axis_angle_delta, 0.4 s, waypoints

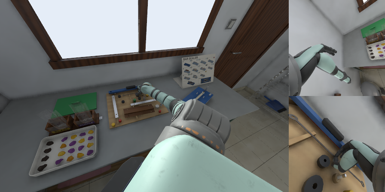R 498 -572 810, 17 -6 -98, 84 -52 18, 0, tips 15 32 90, 16 46 92, 5 37 61. L 387 328 1344, 0 0 -100, -100 0 0, 81, tips 13 10 103, 18 -89 104, 3 -90 105. Base. Head -52 44. Camera 70 -65 1450, 40 -57 -72, -79 -62 4

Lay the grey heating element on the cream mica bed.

right position: -1.3 -0.4 4.1; rotation: 0.17 0.83 0.53 0.9; thumb: 0.1 0.3 -0.1; index: 0.1 -0.4 -0.2; middle: 0.0 0.0 -0.5
left position: 0.0 0.0 0.0
